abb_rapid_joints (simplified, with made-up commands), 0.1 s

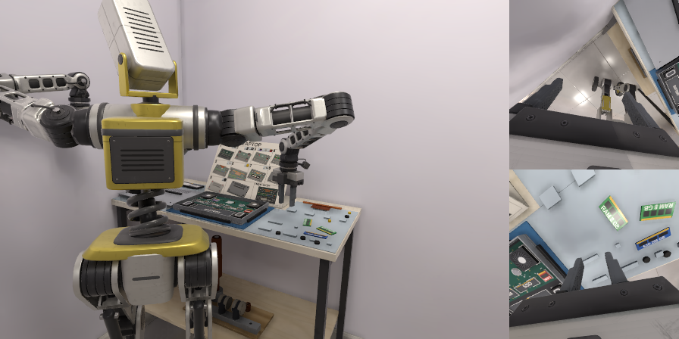R joints 60 117 -88 131 84 -63 71, 201 -448 84, 0 0 -100, -82 -57 0, 40. L joints 131 65 -112 113 -68 98 -133, 371 290 294, 0 0 -100, 0 -100 0, 110. Torso joints 365. Base. Camera -823 -120 427, 96 -19 -20, -19 -98 3
T_ROB_R: MoveAbsJ [60.4,117.1,-87.6,130.7,84.1,-63.0,70.6], v10, fine, tool0;
T_ROB_R: g_MoveTo 40.0;
T_ROB_L: MoveAbsJ [131.3,65.0,-111.9,113.4,-68.3,98.1,-133.3], v10, fine, tool0;
T_ROB_L: g_MoveTo 110.0;
Set_torso [365.5];
Set_base [0.0,0.0,0.0];

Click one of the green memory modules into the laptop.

T_ROB_R: MoveAbsJ [61.6,120.7,-90.5,128.6,85.4,-61.4,80.8], v200, fine, tool0;
T_ROB_L: MoveAbsJ [131.3,65.0,-112.0,113.5,-68.4,98.0,-133.2], v10, fine, tool0;
